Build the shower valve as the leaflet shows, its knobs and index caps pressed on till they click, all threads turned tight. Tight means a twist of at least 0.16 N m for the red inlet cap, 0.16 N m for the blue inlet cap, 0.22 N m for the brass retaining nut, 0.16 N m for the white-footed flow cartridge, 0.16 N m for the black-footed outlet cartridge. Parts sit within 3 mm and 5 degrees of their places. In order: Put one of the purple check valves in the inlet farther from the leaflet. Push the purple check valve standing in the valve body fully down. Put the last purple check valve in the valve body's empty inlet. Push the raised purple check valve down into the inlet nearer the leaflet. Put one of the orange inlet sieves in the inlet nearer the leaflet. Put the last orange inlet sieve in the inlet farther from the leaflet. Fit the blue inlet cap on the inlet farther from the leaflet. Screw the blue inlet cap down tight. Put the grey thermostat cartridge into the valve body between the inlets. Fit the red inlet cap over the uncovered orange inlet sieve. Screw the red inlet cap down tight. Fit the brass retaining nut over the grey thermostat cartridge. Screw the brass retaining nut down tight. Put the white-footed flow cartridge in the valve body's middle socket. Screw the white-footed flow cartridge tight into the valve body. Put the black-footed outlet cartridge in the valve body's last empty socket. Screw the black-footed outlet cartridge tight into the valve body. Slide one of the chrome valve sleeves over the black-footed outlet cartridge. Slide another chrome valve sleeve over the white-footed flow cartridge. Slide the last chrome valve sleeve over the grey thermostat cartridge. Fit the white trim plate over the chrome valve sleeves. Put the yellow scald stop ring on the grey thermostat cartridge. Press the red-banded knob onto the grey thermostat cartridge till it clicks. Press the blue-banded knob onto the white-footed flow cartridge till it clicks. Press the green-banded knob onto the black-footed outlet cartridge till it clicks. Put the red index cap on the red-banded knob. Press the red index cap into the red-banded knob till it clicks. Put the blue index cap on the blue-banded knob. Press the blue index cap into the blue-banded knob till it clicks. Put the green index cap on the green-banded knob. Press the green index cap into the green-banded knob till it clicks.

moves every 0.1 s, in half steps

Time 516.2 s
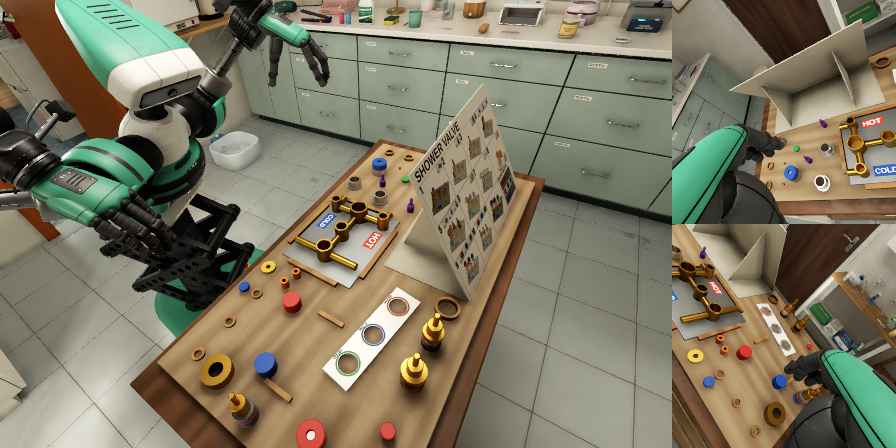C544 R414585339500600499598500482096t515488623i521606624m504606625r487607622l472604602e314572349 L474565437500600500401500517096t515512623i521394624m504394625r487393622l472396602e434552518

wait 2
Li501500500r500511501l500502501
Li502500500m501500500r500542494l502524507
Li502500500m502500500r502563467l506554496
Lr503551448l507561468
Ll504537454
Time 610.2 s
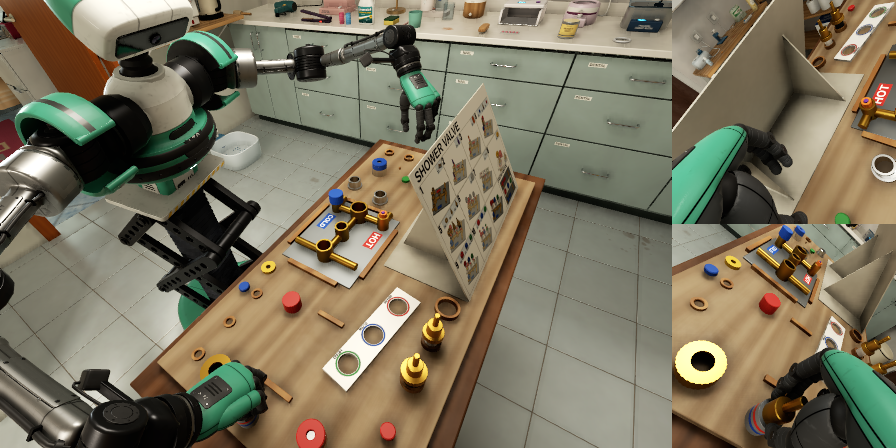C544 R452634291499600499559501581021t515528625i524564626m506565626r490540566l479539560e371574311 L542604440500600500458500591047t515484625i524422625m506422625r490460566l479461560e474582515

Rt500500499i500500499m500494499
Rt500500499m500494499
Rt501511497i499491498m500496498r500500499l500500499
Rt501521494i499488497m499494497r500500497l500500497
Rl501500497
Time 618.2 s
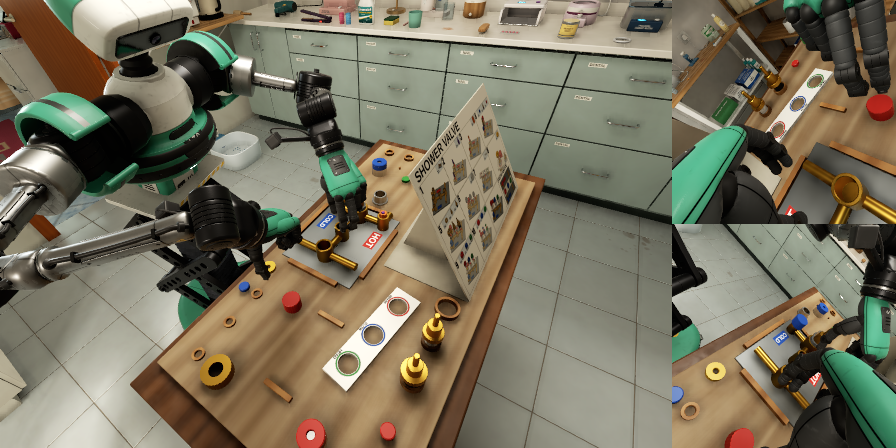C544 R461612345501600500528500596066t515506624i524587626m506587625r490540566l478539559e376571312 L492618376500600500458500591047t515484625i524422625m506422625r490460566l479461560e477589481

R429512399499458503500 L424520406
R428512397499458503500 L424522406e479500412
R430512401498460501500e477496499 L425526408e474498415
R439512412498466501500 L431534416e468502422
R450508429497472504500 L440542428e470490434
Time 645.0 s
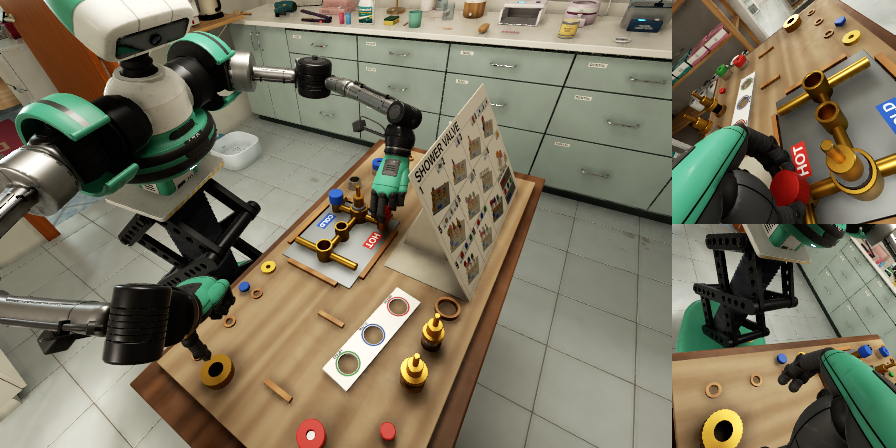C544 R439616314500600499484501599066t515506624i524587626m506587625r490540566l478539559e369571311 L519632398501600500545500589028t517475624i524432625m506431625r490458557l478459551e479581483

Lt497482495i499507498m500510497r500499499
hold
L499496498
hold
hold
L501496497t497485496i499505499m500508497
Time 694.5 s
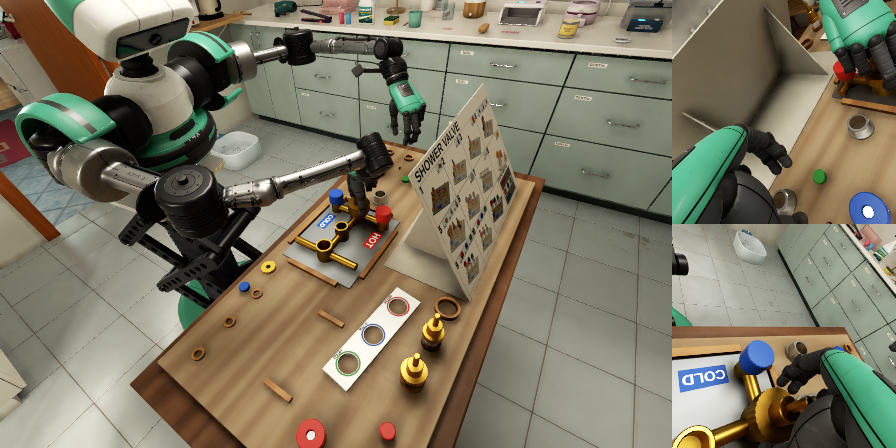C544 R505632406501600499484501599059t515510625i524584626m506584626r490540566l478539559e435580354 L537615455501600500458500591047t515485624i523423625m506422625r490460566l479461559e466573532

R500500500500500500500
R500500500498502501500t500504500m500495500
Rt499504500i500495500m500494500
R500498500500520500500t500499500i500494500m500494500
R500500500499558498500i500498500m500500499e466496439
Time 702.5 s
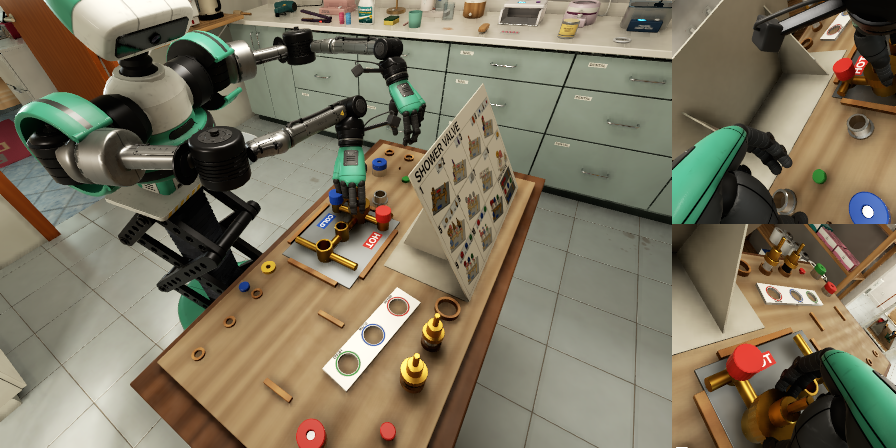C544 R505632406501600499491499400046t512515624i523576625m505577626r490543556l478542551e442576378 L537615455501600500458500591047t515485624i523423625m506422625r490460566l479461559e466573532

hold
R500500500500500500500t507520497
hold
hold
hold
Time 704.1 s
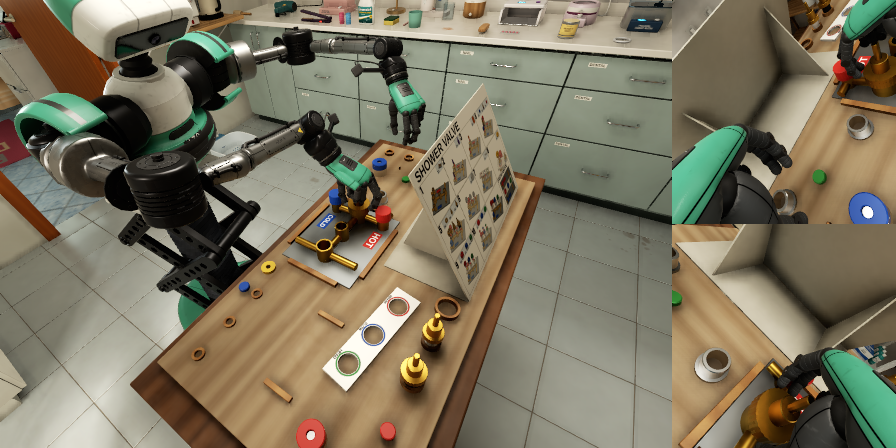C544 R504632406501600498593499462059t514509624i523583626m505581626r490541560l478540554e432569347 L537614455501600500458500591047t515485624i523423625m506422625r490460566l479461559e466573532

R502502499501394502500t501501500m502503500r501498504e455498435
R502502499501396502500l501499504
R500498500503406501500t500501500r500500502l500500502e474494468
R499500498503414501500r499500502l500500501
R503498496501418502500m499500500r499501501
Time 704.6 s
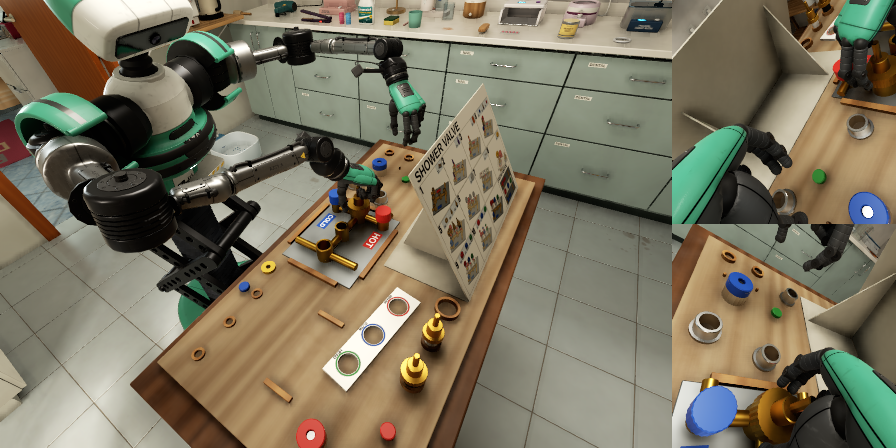C544 R504632406501600498587500549059t515509624i523583626m507584626r490539565l479539559e424568336 L537615455500600500458500591047t515485624i523423625m506422625r490460566l479461559e466573532

R504498498501420502500r500501501
R503498501503420501500r500501501
R500498500500412500500
R500500500500404500500
R500504500500398500500
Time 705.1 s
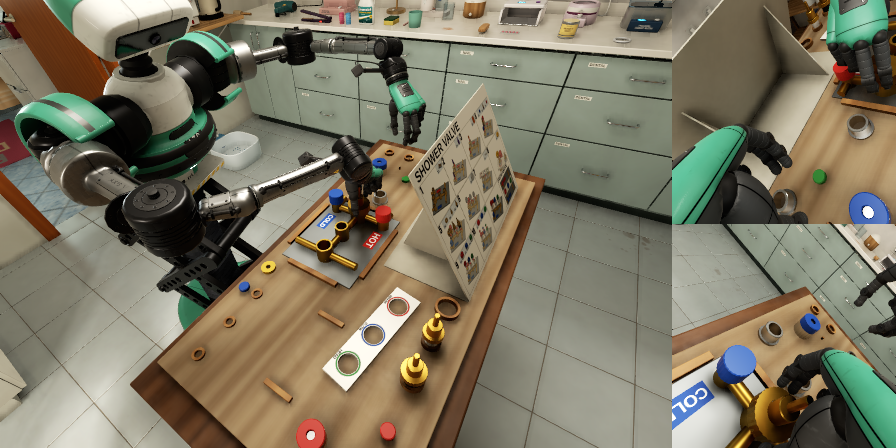C544 R505632405501600498527501596059t515510624i523583626m506584626r490540566l479539559e429579343 L537615455501600500458500591047t515485624i523423625m506422625r490460566l479461559e466573532

R501508502500396500500
R499506503500424500500
R496502502500466500500
hold
hold
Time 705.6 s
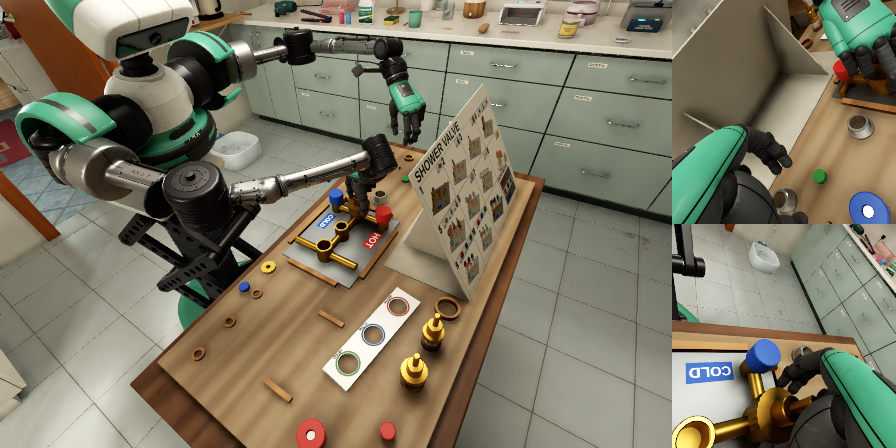C544 R504633406501600500474501597059t515510624i523583626m506584626r490540566l479539559e436581357 L537615455501600500458500591047t515485624i523423625m506422625r490460566l479461559e466573532

hold
hold
R503500501t500504500i500496500m500496500
R502500499498502501500t500505500i500495500m500495500
Rt500505500m500495500
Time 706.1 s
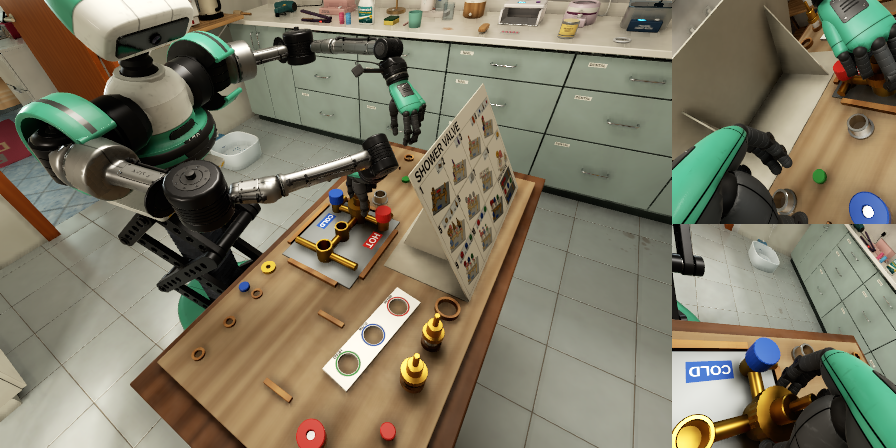C544 R505634406500600499475501597053t515512624i523580626m506580626r490540566l479539559e437581358 L537615455501600500458500591047t515485624i523423625m506422625r490460566l479461559e466573532

Rt500499500i500495500m500495500
Ri501500500m500498500
R498500501500506500500t501510499i500495499m500495498r500500499l500500499
R499500498500530500500t502522497i499490499m500490497r500500497l500500497e482496462
R499500498502554499500t502531494i498486498m500487496l501500497
R499498498501560497500r500500497
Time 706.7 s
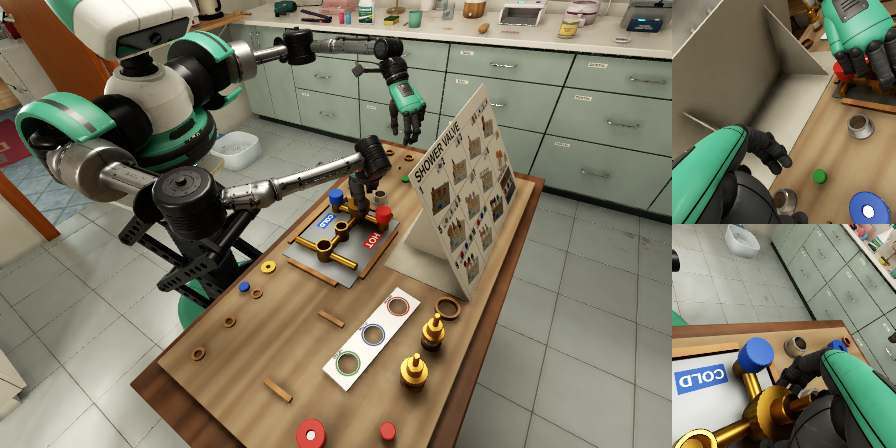C544 R505634406500600498495502600049t515514624i524578625m506578625r490540563l478539557e434581351 L538615455500600500458500591047t515485624i523423625m506422625r490460566l479461559e466573532

R498498501502560499500t503530493i499484497m500485496r500500497l501501498
R499498503502558499500l501501498e471486454
R499498503502558499500r500500497l500500498
R498498501500558500500l500500498
R498498501500556500500r500501497l500500498
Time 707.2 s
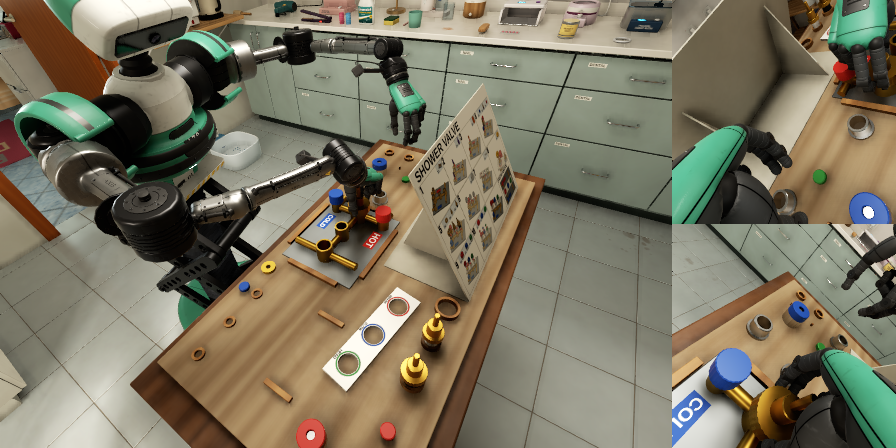C544 R505634406500600498547501588048t513514624i525578625m506578625r490540560l479540554e426577339 L537615455500600500458500591047t515485624i523423625m506422625r490460566l479461559e466573532

R500498500502556499500
R499498503502558499500t505530493r500501498l500501498e491464487
R499498503502558499500
R501498502500558500500
R501498502500558500500t507530493r499501499l500501499
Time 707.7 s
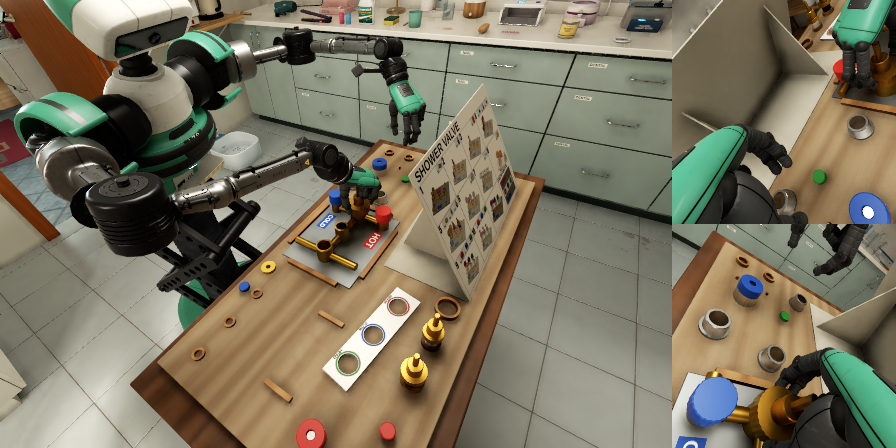C544 R505634406500600499584500554048t512514624i525577625m507578625r490541557l478541551e424569336 L537615455500600500458500591047t515485624i523423625m506422625r490460566l479461559e466573532

R501498502499558498500
R501498502501560497500
R502498499502556499500t510530493r500501499
R502496499500536500500
R502498499500516500500t513530493i496487497
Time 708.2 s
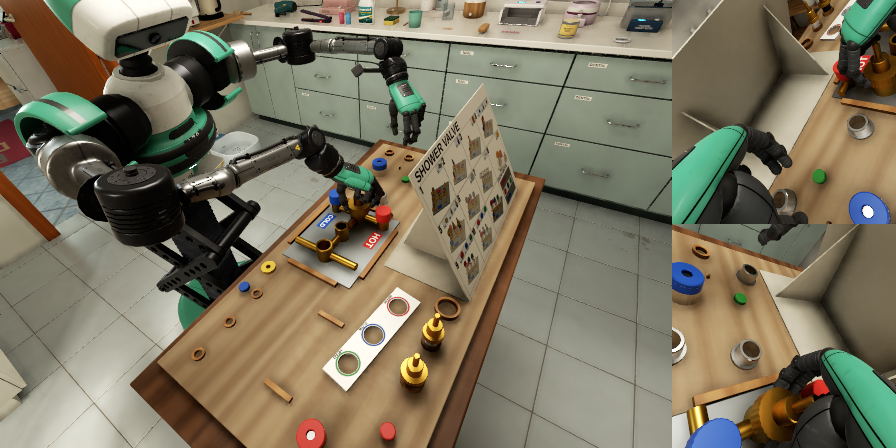C544 R505634406501600500599499512047t509515624i526576625m507578625r490542556l478542551e427568339 L537615455501600500458500591047t515485624i523423625m506422625r490460566l479461559e466573532

hold
R500498500500498500500t515531493m499485496
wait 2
R500500500500504500500
hold
Rt508519497i497492499m500491498
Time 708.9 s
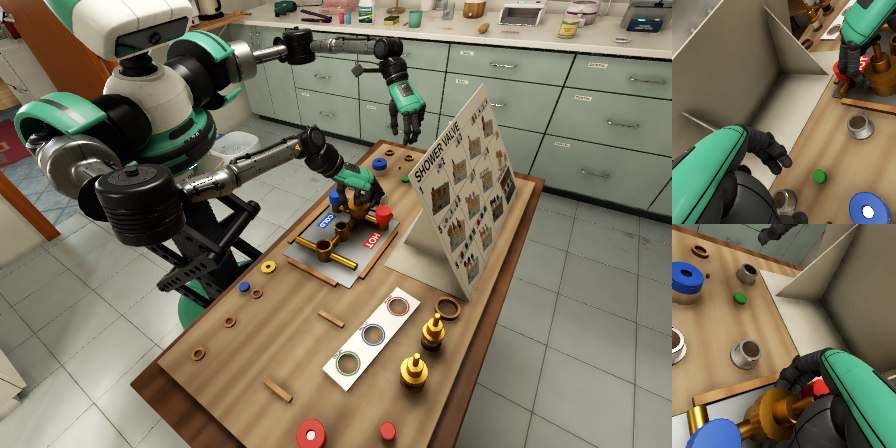C544 R505634406501600499599499513048t512514624i525576625m506578625r490543556l478542551e426568339 L537615455501600500458500591047t515485624i523423625m506422625r490460566l479461559e466573532

Rt501503500i500499500m500498500
R500498500500504500500t500499500i500501500m500501500
Rt500499500i500501500m500501500
R500490500500504500500t501499500i500502500m500502500
R498466501t501498500i500502500m500502500
R498436501t502495500i499505500m500505500r500499502l500499502
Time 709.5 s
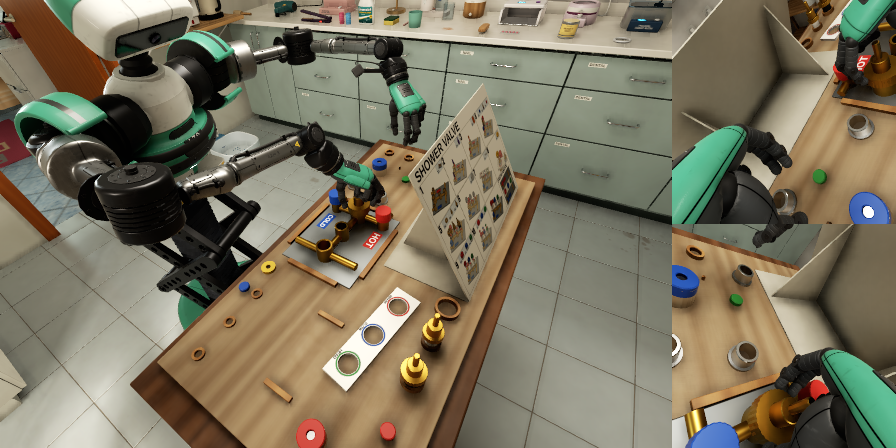C544 R505631406501600500599499510053t512511624i526579625m506580625r490543556l478542551e426567339 L538615455500600500458500591047t515485624i523423625m506422625r490460566l479461559e466573532

R499408498t502497500i499504500m500503500r500499503l500499503e491454496
R498406479t502500500i499503500r500498507l501498506
R498434436500504500500i499501500l501499504
R496468398500506500500
R496488380500506500500t501501500r500500502l500500502e443498446
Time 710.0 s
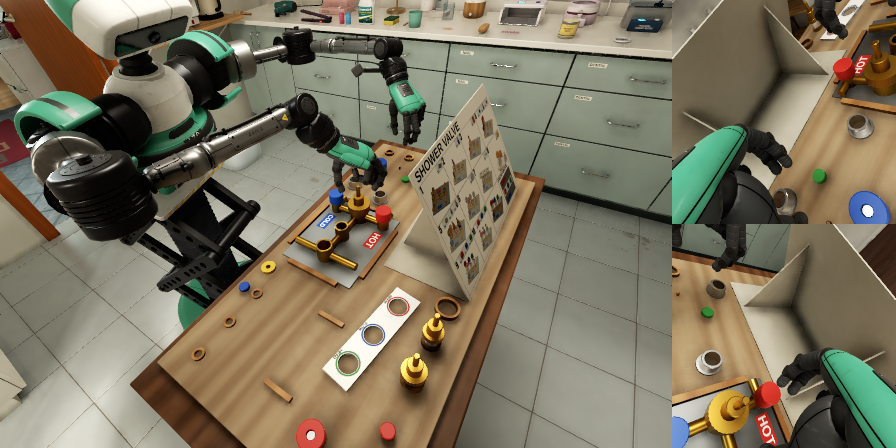C544 R504613397501600500600499508059t514509624i524583625m506583625r490540562l478540556e419560332 L537615456501600500458500591047t515485624i523423625m506422625r490460566l479461559e466573532

R499496377501506502500r500500502
R507500379501508502500r500500502l500500502
R518502383498510501500r500500502
R528502384498510501500
R539502385500512500500l501499501e489508492
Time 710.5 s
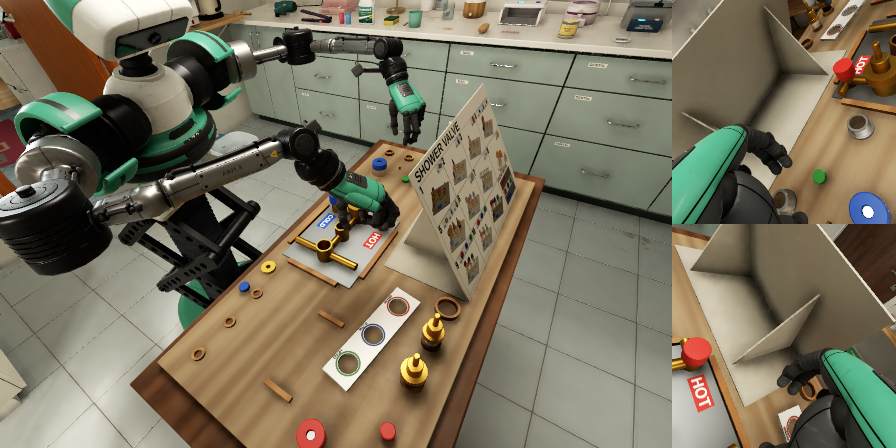C544 R506612365500600499600500501058t515510624i524583625m506583625r490540565l478540559e408562323 L537615455501600500458500591047t515485624i523423625m506422625r490460566l479461559e466573532

R548504389500514500500e504504503
R555504393500514500500e520504512
R559502397499514498500
R561506401497514499500
R561506405497514499500
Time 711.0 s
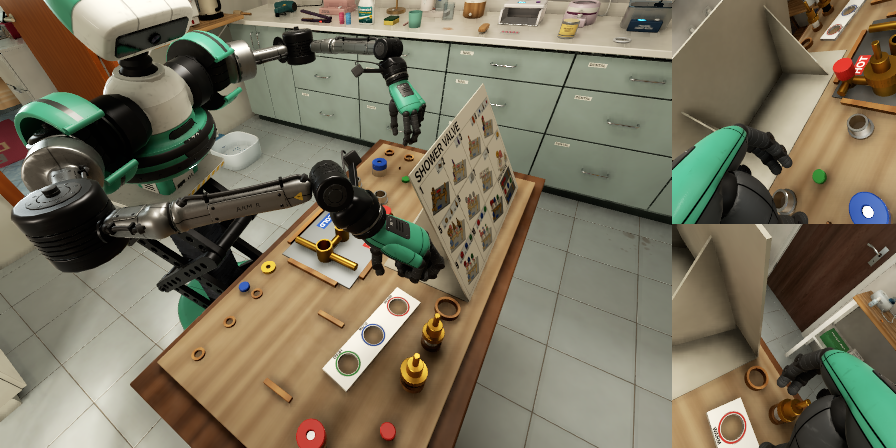C544 R521613333500600499599500487058t515510624i524583625m506583625r490540566l479539559e413565326 L537615455501600500458500591047t515485624i523423625m506422625r490460566l479461559e466573532

R554512418500512500500
R540516438499510498500
R525518462497508499500
R512508485
hold
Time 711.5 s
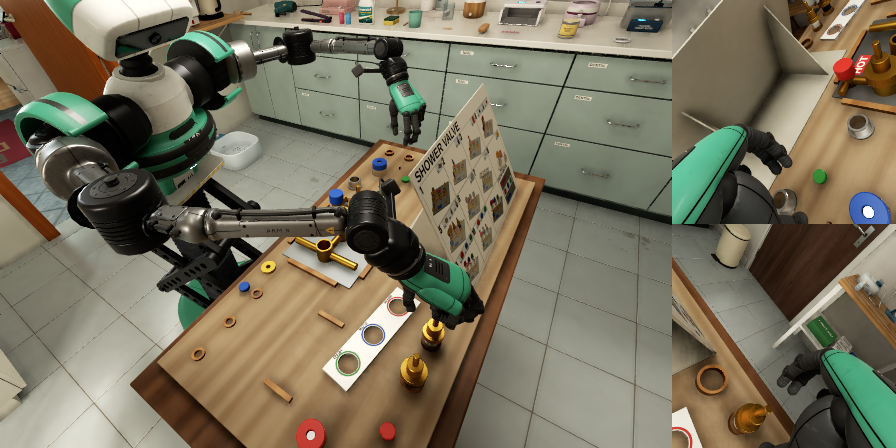C544 R530617318499600499598501479058t515510624i524583625m506583625r490540566l479539559e424568335 L538615455501600500458500591047t515485624i523423625m506422625r490460566l479461559e466573532

hold
R500498500
hold
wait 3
R498498501
hold
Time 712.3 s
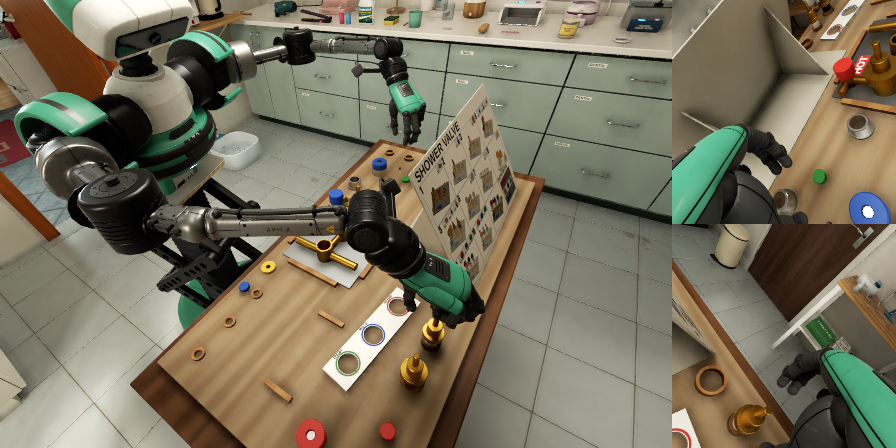C544 R530617318500600498598500479058t515510624i524583625m506583625r490540566l479539559e423568335 L537615455501600500458500591047t515485624i523423625m506422625r490460566l479461559e466573532

hold
R505504502502498499500t500502500i500498500m500498500
R511512503502496499500i500499500m500499500
R509534504t500508500i500496500m500497499r500500499l500500499
R504556503500498500500t500502500i500498500m500498500r500500501l500500501
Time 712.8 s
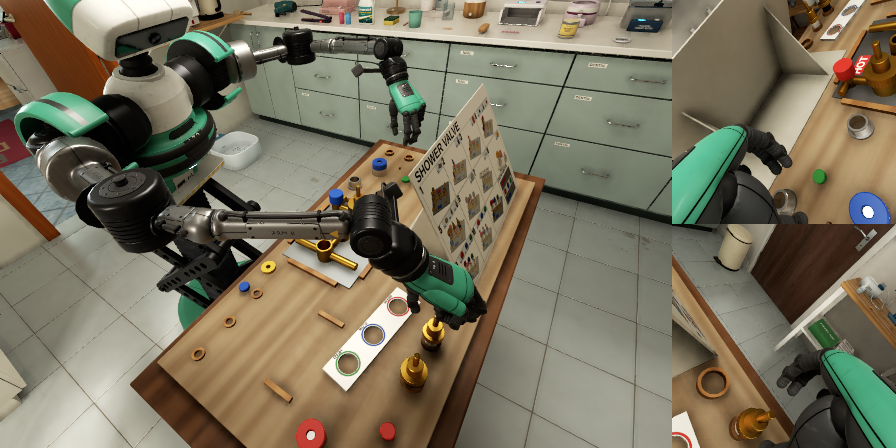C544 R532620319500600499598500481054t515513624i524582625m506582625r490540566l479539559e425570337 L537615455501600500458500591047t515485624i523423625m506422625r490460566l479461559e466573532

R498570501t500503500i500498500m500498500r500500501l500500501
R498568501t501511499i500494500m500494500r500500498l500500499
R500554500t500502500i500499500m500499500r500500499l500500499e504518507
R500538500t500509499i500494500m500495499r500500498l500500498
R500520500t499494500i500501500m500501500r500500501l500500501
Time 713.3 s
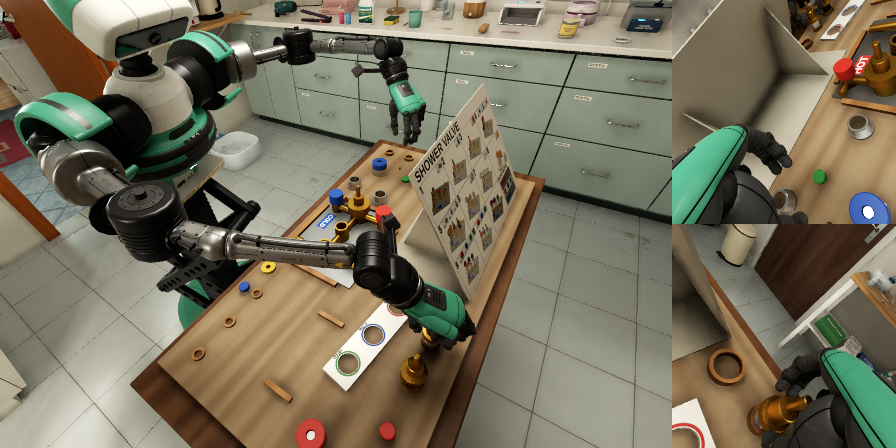C544 R532635319500600499598500482042t515520624i524577625m506577625r490540565l478539559e426577339 L537615455501600500458500591047t515485624i523423625m506422625r490460566l479461559e466573532

R498508501
Ri500503500
hold
Rt501503500i500497500m500498500
Rt501505500i500495500m500496500
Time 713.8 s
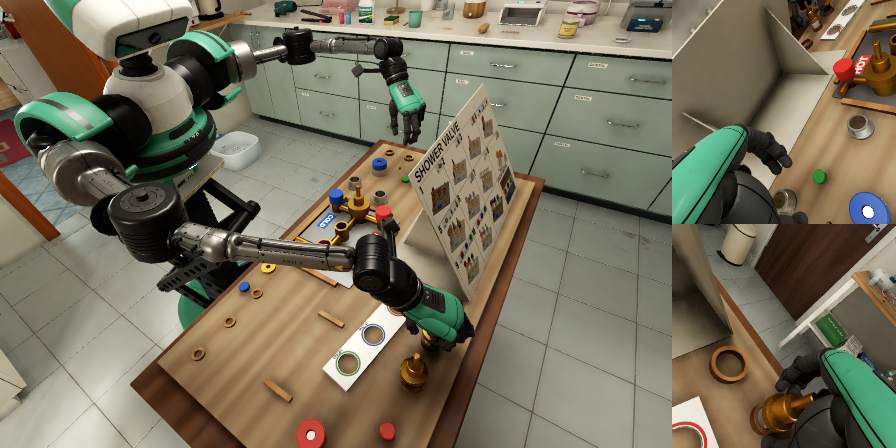C544 R532637319500600499598500482045t515517624i524576625m506577625r490540566l478539560e426577339 L537615455501600500458500591047t515485624i523423625m506422625r490460566l479461559e466573532

Rm500496500
Rt500504500i500495500m500496500
Rt500503500i500495500m500496500
Rt500503500i500495500m500496500
Rt500503500i500501500m500496500
Rt500499500m500495500
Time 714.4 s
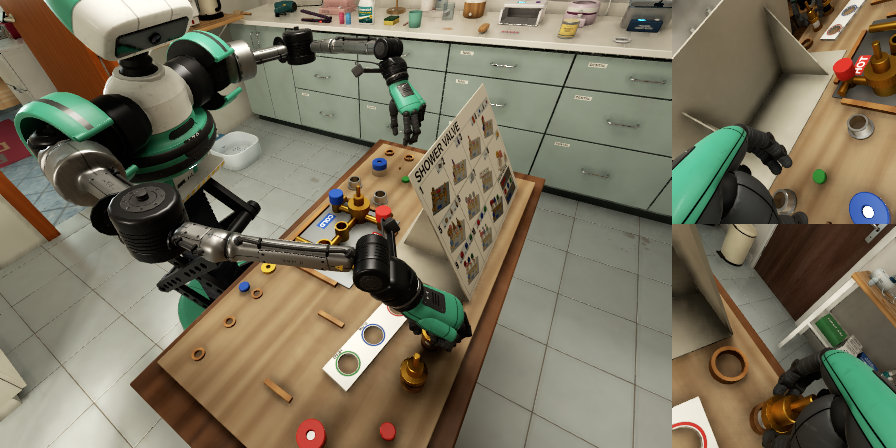C544 R532637319500600499598500482034t515521624i524570626m506571625r490540566l478539560e426577339 L537615455501600500458500591047t515485624i523423625m506422625r490460566l479461559e466573532

Rt500504499i499496499m500498499
Rt501514497i499491498m500494498r500501498l501500498
R498496501t501515497r500500497
R498474501500496500500t501516497i499492499m500493498l501501497
R493454508500490500500t501517496i499491498m500492497r500500497
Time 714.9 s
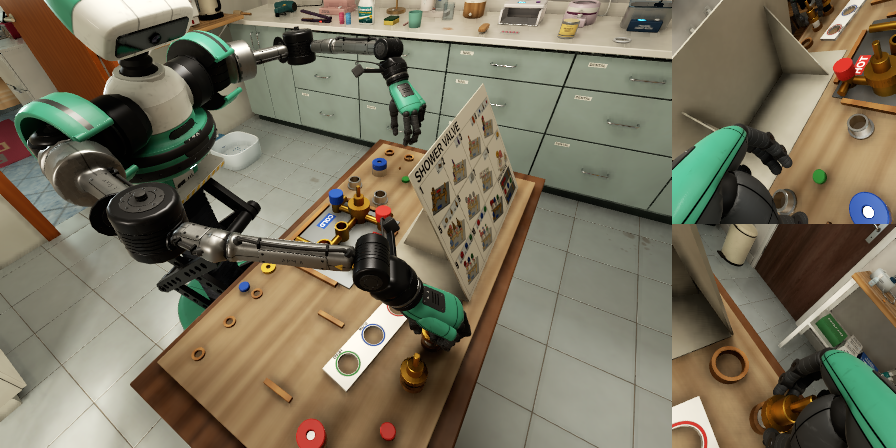C544 R532635319500600499599500483031t515523624i524569625m506570625r490540563l479539557e426576338 L538615455500600500458500591047t515485624i523423625m506422625r490460566l479461559e466573532

R470450534500480500500t501519496i499490498m500491497r500500497l501500498
R446460560500472500500t501520494i499489497m500490496r500500497l500500498
R428472578500464500500t502523494i498488497m500489496r500500497l500500498
R418480590502458499500t502523493l500500498e430488444
R415486596503452501500r500501497l500501498e437490456
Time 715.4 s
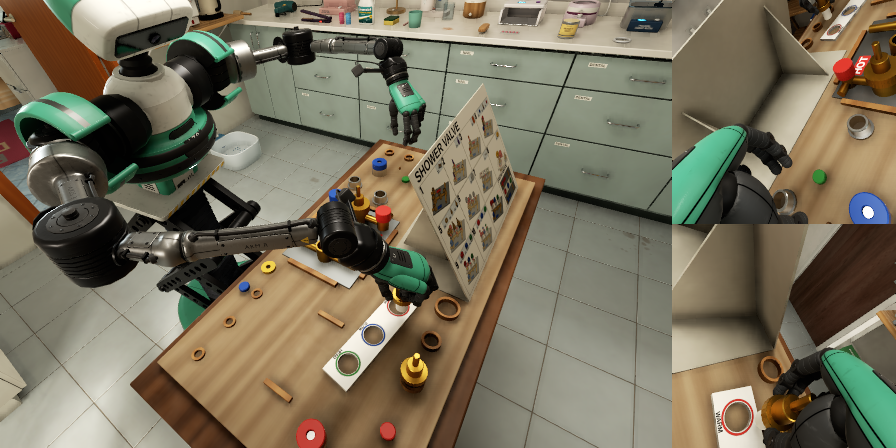C544 R518626335501600499600500510031t515523624i524569625m506570625r490540559l479540554e410572324 L537615455500600500458500591047t515485624i523423625m506422625r490460566l479461559e466573532

R415488601501446502500l500501498e448496469
R420486602501438502500i499487497l500501498e462502479
R427488601501430502500r500501499e481508490
R442490596501426502500e500512500
R457488586503424501500e519512510
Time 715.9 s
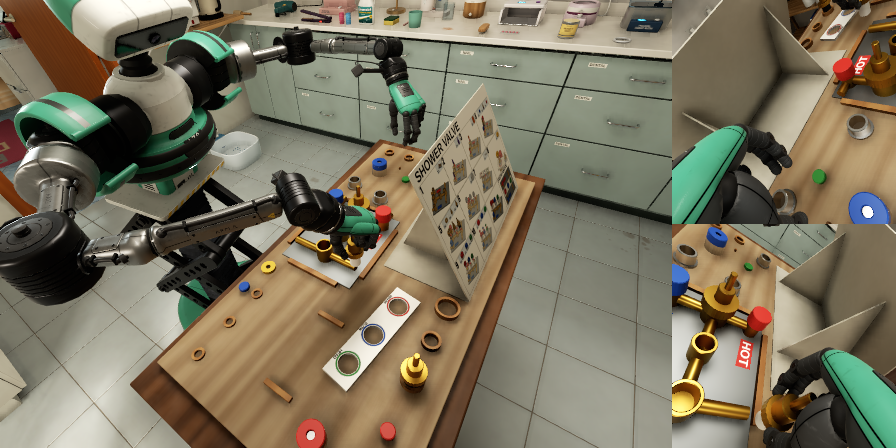C544 R500624359500600498582501557030t515524624i524569626m507570625r490541557l478541552e402572319 L537615455500600500458500591047t515485624i523423625m506422625r490460566l479461559e466573532

R470490577503422501500r499501499l500501499e538512521
R481492571501422502500e552512531
R489490565501424502500e562510540
R491490561501424502500e563508546
R493494556501428502500e563506551
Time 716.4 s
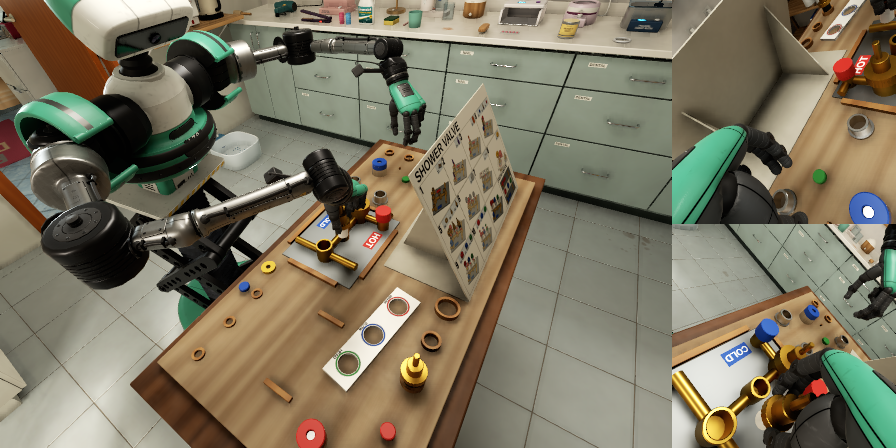C544 R494621379500600499519501598030t515524624i525569626m507570625r490542556l478542551e415575327 L538615455501600500458500591047t515485624i523423625m506422625r490460566l479461559e466573532

R493498551500434500500e559504553
R494502541500446500500e545504547
R495508530500462500500e532504535
R497510515500480500500e517504520
Re505502506
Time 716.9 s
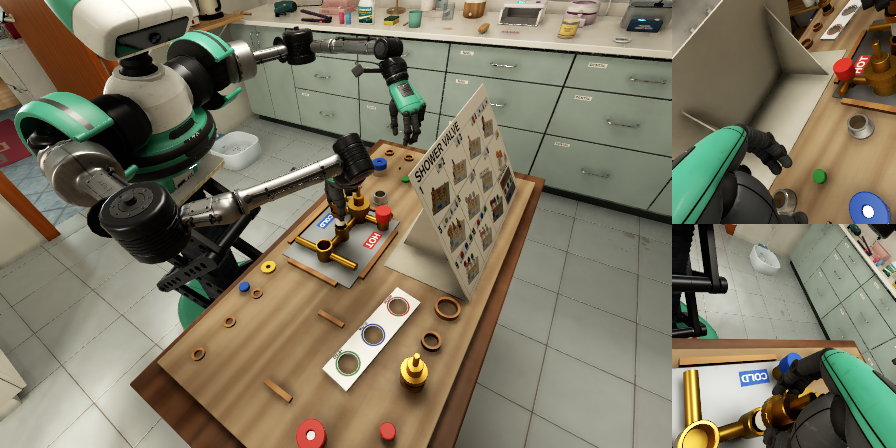C544 R492623389500600499477501597030t515524624i525569626m507570625r490542556l478542551e425576338 L538615455501600500458500591047t515485624i523423625m506422625r490460566l479461559e466573532

R500498500
R500498500500500500500
hold
hold
R500502500
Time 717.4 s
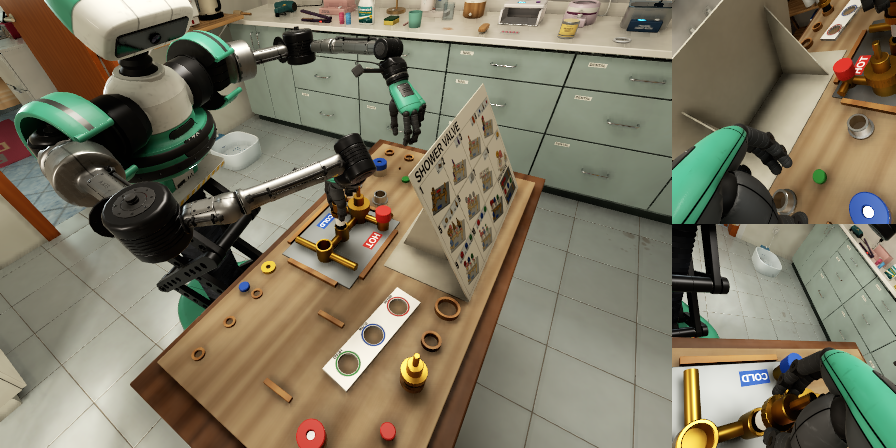C544 R493623389500600499476501597030t515524624i525569626m507570625r490542556l478542551e425576338 L538615455501600500458500591047t515485624i523423625m506422625r490460566l479461559e466573532

R501506502501500502500
R501512502
R499516503
R498522501
R500528500t503523493r500501500
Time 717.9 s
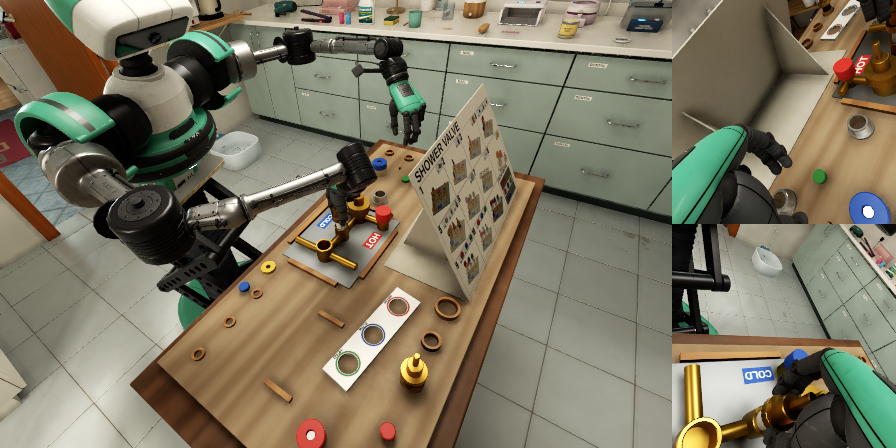C544 R493628389499600500476500597030t515524624i525569626m507570625r490542556l478542551e426578339 L538615455501600500458500591047t515485624i523423625m506422625r490460566l479461559e466573532

R500530500
R498528501
R498516501
R500506500
hold
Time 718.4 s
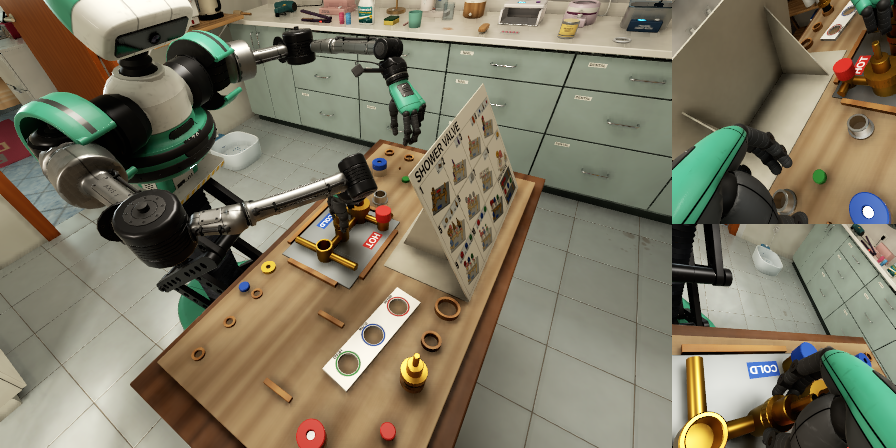C544 R493633389499600500476500597030t516523624i525568625m507569625r490543556l478542551e426581339 L537615455501600500458500591047t515485624i523423625m506422625r490460566l479461559e466573532

hold
R498504501500544500500e470496464
R498504501500586500500
R497504499500604500500
R498504501500604500500e440480446
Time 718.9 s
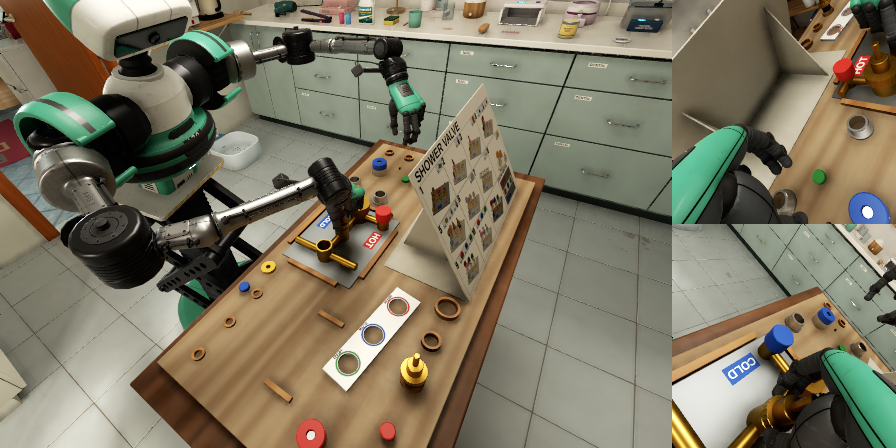C544 R493633389499600499533501594030t515523624i525568625m507569625r490543556l478542551e417580329 L537615455501600500458500591047t515485624i523423625m506422625r490460566l479461559e466573532

R499504503502598499500
R499504503502590499500
R499504503502586499500
R501504502502584499500
R501504502500584500500
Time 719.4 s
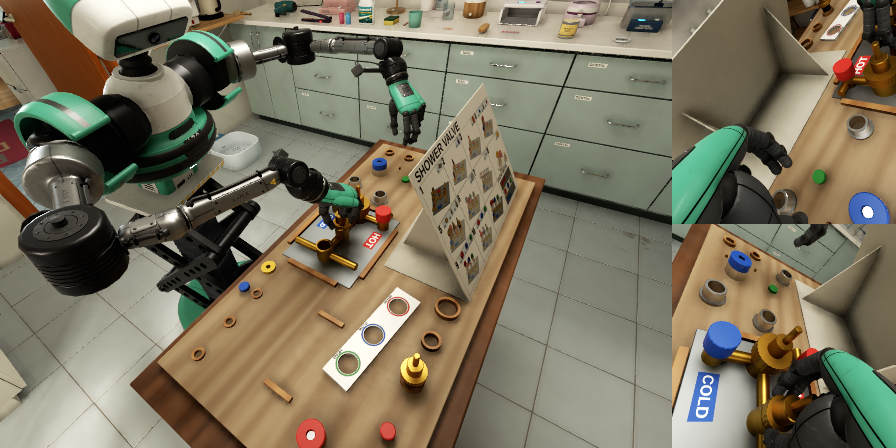C544 R493632390500600501591500542030t515523624i525568625m507569625r490543556l478542551e409573323 L537615455501600500458500591047t515485624i523423625m506422625r490460566l479461559e466573532

R501504502500590500500
R501504502500600500500
R501504502500606500500t505524493
R503504501500608500500e562510554
R503504501500608500500
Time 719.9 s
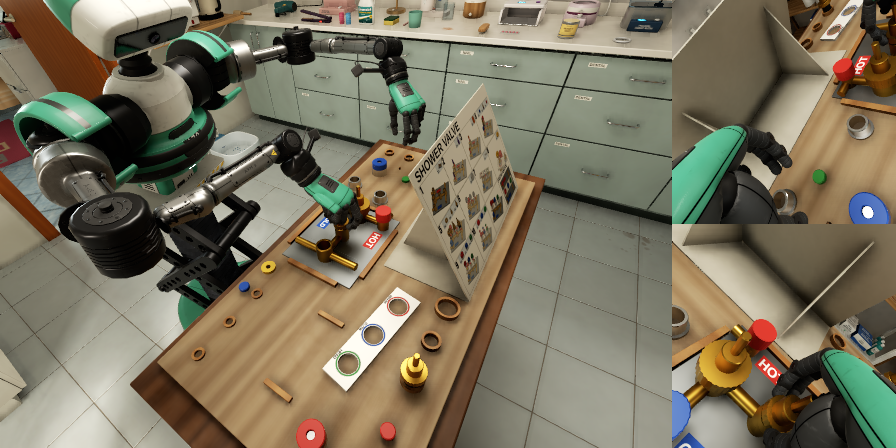C544 R493632390500600501592500462030t515523624i525568625m507569625r490543556l478542551e419575331 L537614455501600500458500591047t515485624i523423625m506422625r490460566l479461559e466573532

R503504501498606501500
R503504501498606501500e560516577
R500504500498608501500e559486582
R500504500498608501500e551458581
R502504499498602501500e543450579
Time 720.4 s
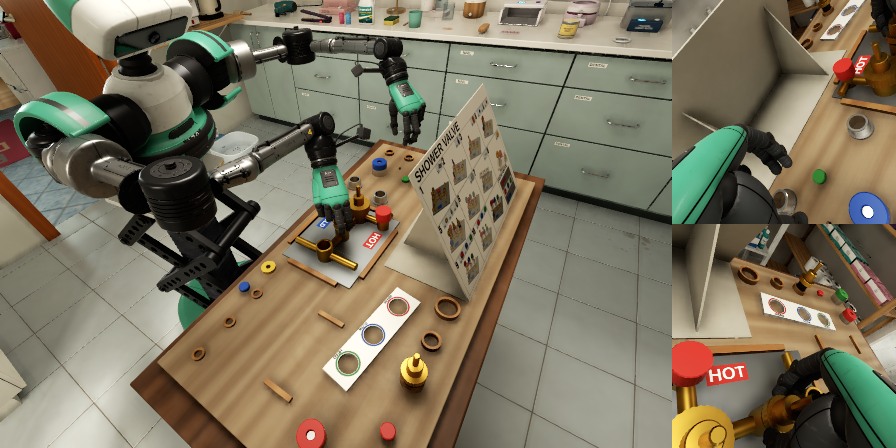C544 R493633389501600500520500402030t515523624i525568625m507569625r490543556l478542551e434573350 L537615455501600500458500591047t515485624i523423625m506422625r490460566l479461559e466573532

R502502499498568501500e526466554
hold
R502502499500506500500
hold
R500504500t504519495i498490497m499491497
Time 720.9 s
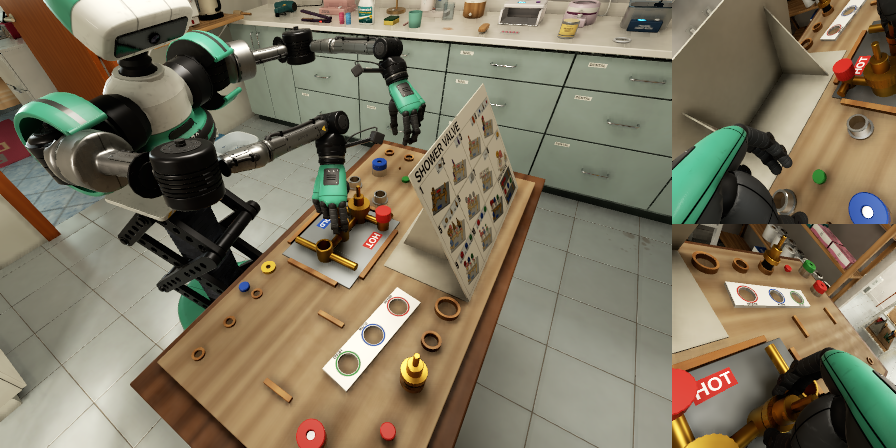C544 R493632389501600499490499400030t515523624i525568625m507569625r490543556l478542551e437569357 L537614455501600500458500591047t515485624i523423625m506422625r490460566l479461559e466573532

R500502500t502507499i499496499m500497499
R500498500501494502500t500499500i500501500m500501500e500482500
R500498500501460502500t500499500e491462482
R500498500500422500500t500498500i500501500m500502500
R499498498500402500500t500498500i500502500m500502500e462462436
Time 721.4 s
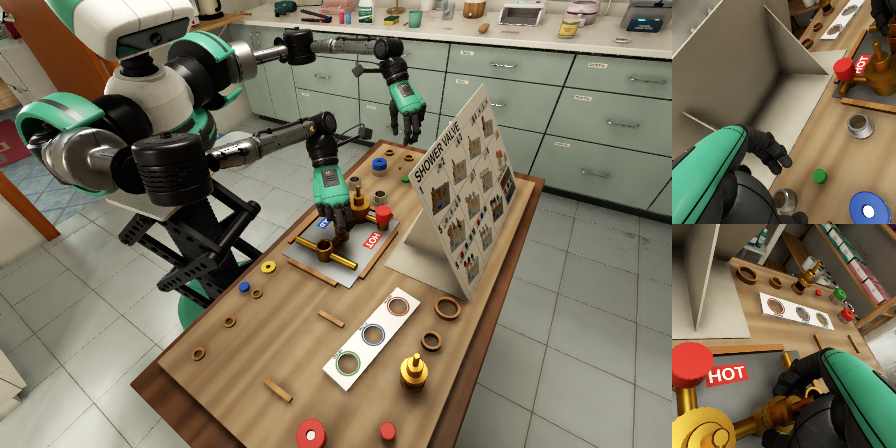C544 R493632390500600500528500404035t516521624i525570626m506572625r490543556l478542551e435563353 L538615456500600500458500591047t515485624i523423625m506422625r490460566l479461559e466573532

R497498499500396500500t499495500i500506500m500505500r500499501l500500501
R498498501500396500500i500506500m500504500r500498503l500498504
R500500500500396500500r500497505l500499503
R502498499500394500500t500500501i499502500r500499506l500499504
R499498498502394499500t500501500r500499504
